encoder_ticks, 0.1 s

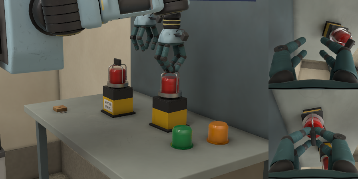R joints 99 12 -100 70 -79 85 60, 534 -25 213, 0 0 -100, -100 5 0, 5, tips 19 -11 129, 19 10 129, -19 12 130, -19 -9 129. L joints 97 33 -91 66 -86 95 -136, 585 215 255, 0 0 -100, -98 -18 0, 33, tips 19 24 131, 19 -25 131, -19 -24 131, -19 24 131. Torso joints 778. Base. Camera -269 -1104 453, 51 83 -23, 85 -52 0
3170,2185,915,2845,1144,3020,2730,5,19,-11,129,19,10,129,-19,12,130,-19,-9,129,3157,2418,1012,2804,1074,3132,504,33,19,24,131,19,-25,131,-19,-24,131,-19,24,131,778,0,0,2048

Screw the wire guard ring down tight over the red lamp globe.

3181,2183,898,2848,1159,3010,3168,0,19,15,113,19,-28,101,-19,-27,101,-19,28,101,3157,2418,1012,2804,1074,3132,504,33,19,24,131,19,-25,131,-19,-24,131,-19,24,131,778,0,0,2048
